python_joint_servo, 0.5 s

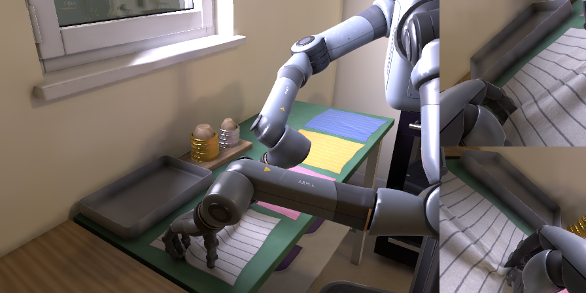R joints 72 -8 -88 64 -145 84 -71, 414 210 797, 0 0 -100, 98 -22 0, 0, tips 18 51 118, 25 63 124, 6 67 125, -14 59 121. L joints -14 35 5 108 48 -58 -19, 467 403 796, 1 -1 -100, -95 32 -1, 63, tips 16 -5 124, 27 -82 125, 6 -86 125, -16 -84 121. Torso joints 690. Base. Camera 182 950 1344, 34 -84 -43, -93 -36 -3
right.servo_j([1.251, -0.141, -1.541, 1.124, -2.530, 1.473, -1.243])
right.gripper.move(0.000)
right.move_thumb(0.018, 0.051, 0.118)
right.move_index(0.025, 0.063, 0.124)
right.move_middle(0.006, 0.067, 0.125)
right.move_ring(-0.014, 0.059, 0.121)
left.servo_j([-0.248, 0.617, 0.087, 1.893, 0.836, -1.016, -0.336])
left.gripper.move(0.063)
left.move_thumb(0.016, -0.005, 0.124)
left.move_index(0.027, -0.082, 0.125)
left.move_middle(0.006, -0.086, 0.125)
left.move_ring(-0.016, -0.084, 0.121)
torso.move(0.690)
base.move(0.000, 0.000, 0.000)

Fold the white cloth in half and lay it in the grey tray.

right.servo_j([1.250, -0.143, -1.541, 1.117, -2.530, 1.469, -1.246])
right.move_thumb(0.022, 0.071, 0.106)
right.move_index(0.023, 0.040, 0.114)
right.move_middle(0.006, 0.056, 0.120)
right.move_ring(-0.014, 0.060, 0.121)
left.servo_j([-0.247, 0.614, 0.084, 1.882, 0.839, -1.013, -0.340])
left.gripper.move(0.043)
left.move_thumb(0.017, -0.011, 0.124)
left.move_index(0.026, -0.073, 0.125)
left.move_middle(0.006, -0.085, 0.125)
left.move_ring(-0.015, -0.074, 0.121)
